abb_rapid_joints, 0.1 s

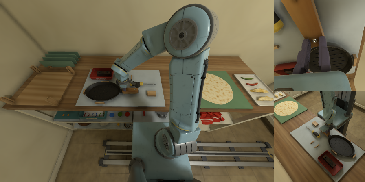R joints -11 25 38 121 -36 48 -34, 370 271 72, 0 0 -100, -100 9 0, 17. Torso joints 475. Camera 11 185 590, 55 0 -83, 1 -100 0
MoveAbsJ [-10.8,24.7,38.2,120.8,-35.6,48.2,-33.6], vmax, fine, tool0;
g_MoveTo 16.9;
Set_torso [474.7];

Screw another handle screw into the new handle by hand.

MoveAbsJ [-4.5,26.7,45.9,121.1,-41.2,50.0,-57.4], vmax, fine, tool0;
g_MoveTo 16.4;
